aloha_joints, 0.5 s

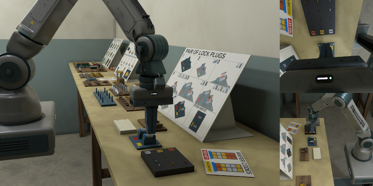R joints 5 31 -36 115 27 43 32, 435 -252 66, 1 1 -100, -100 -1 -1, 0. Torso joints 503. Camera 205 -948 331, 27 94 -22, 96 -27 0
[0.086, 0.539, -0.637, 2.003, 0.479, 0.750, 0.550, 0.00, 0.503]

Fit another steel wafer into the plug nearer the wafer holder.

[0.012, 0.532, -0.621, 2.048, 0.489, 0.709, 0.617, 0.00, 0.503]
